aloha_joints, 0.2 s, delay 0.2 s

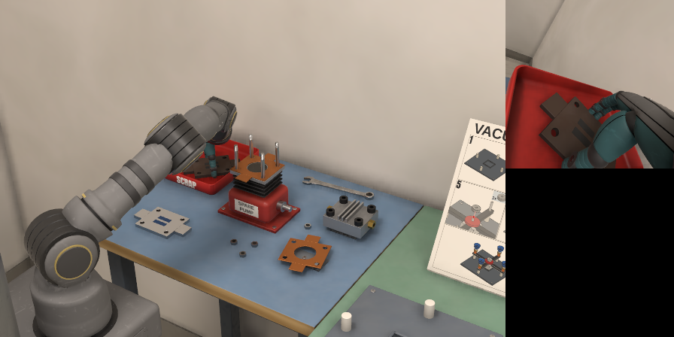R joints 23 61 49 71 -26 32 -31, 634 133 837, 2 1 -100, 71 71 2, 70, tips 13 -1 105, 17 81 106, 4 81 105. Torso joints 489. Camera -676 -940 1847, 69 50 -52, 57 -82 -4
[0.402, 1.065, 0.862, 1.235, -0.454, 0.564, -0.539, 0.86, 0.013, -0.001, 0.105, 0.017, 0.081, 0.106, 0.004, 0.081, 0.105, 0.489]

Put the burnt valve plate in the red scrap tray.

[0.403, 1.064, 0.863, 1.234, -0.453, 0.565, -0.540, 0.83, 0.013, -0.002, 0.105, 0.017, 0.081, 0.106, 0.004, 0.082, 0.105, 0.489]
